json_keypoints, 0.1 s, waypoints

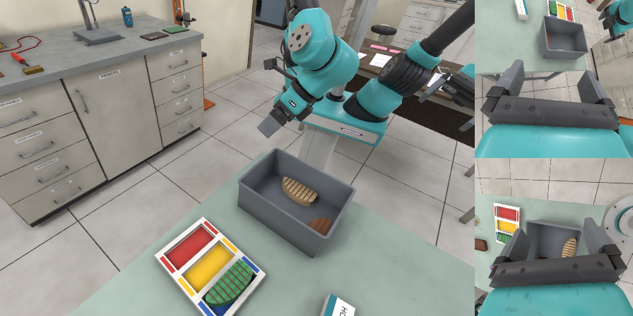R 624 -77 1021, 21 -49 -84, -98 -12 -18, 94. L 461 274 1101, 74 -45 -51, -40 -89 22, 94. Camera 1118 84 1360, -66 -33 -68, -50 87 6
{"right": {"points": [598.8, -18.1, 1122.7, 680.1, -70.6, 1031.7, 568.7, -83.8, 1011.3]}, "left": {"points": [372.3, 328.0, 1161.7, 437.9, 223.1, 1113.3, 483.2, 324.8, 1088.6]}}

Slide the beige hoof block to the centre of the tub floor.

{"right": {"points": [637.5, 23.3, 1103.2, 696.5, -38.5, 1001.5, 583.0, -30.9, 994.8]}, "left": {"points": [372.5, 328.4, 1161.5, 438.0, 223.4, 1113.3, 483.4, 325.0, 1088.5]}}
